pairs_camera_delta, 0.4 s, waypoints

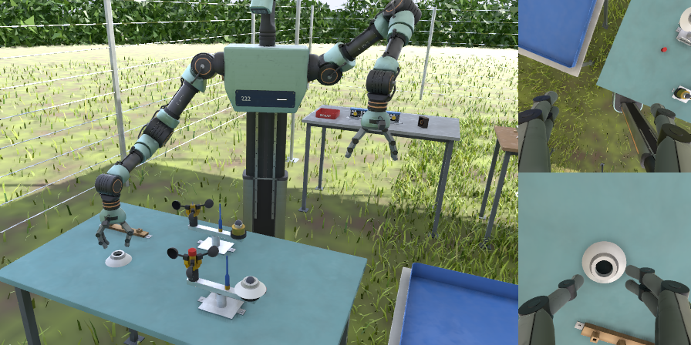R -527 261 1543, -2 93 36, -100 0 -4, 59, tips 0 -38 146, 12 37 147, -12 37 147. L 367 -59 1365, -2 93 36, -100 -4 5, 126, tips 0 75 145, 12 -74 147, -12 -74 147. Base. Camera 885, 2 -93 -36

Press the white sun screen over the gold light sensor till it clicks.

R: position x=+0 y=+27 z=+11 rotation rx=-0.3 ry=-0.5 rz=+0.0 grip=-1 thumb thumb_x=+0 thumb_y=+0 thumb_z=+0 index index_x=+0 index_y=+0 index_z=+0 middle middle_x=+0 middle_y=+0 middle_z=+0 | L: position x=+0 y=+0 z=+0 | base forward=+0 left=+0 turn_left=+0.0
